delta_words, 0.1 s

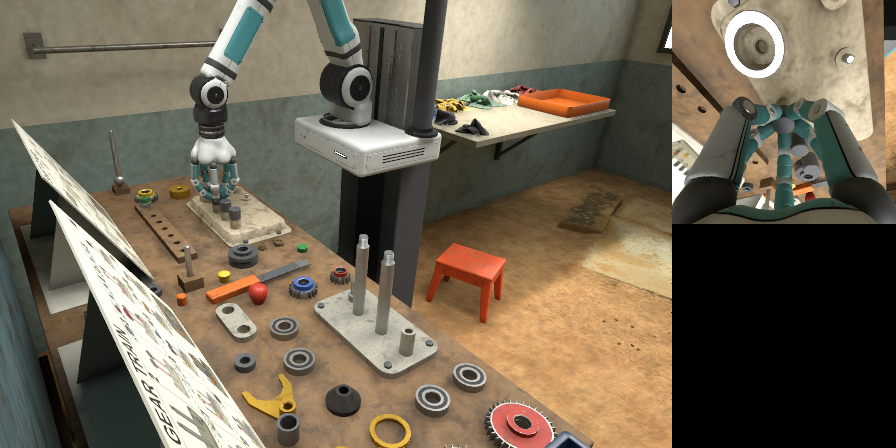R -283 491 1124, 0 100 0, 72 0 -69, 21, tips 0 -18 146, 17 -6 146, 12 14 146, -10 15 146, -18 -5 146. Base. Camera 572, 2 45 89, 100 -4 0

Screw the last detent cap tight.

R left 1 up 1 cw 26 close 15t500515492i481507488m487484488r513482486l521505487 B500500500
